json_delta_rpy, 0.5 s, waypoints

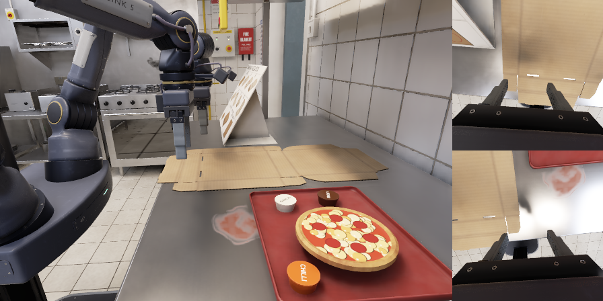R 442 -110 997, -1 -5 -100, -1 -100 5, 76. L 478 126 983, 0 5 -100, -1 -100 -5, 76. Base. Camera 511 -633 1170, 4 94 -33, 100 -5 -4

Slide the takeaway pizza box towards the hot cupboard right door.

{"right": {"position": {"x": 72.6, "y": 48.3, "z": -58.0}, "rotation": {"roll": -0.4, "pitch": -0.3, "yaw": 0.0}}, "left": {"position": {"x": 42.5, "y": 7.8, "z": -50.0}, "rotation": {"roll": 0.1, "pitch": -0.1, "yaw": 0.1}}, "base": {"forward": -0.2, "left": 0.1, "turn_left": 0.0}}
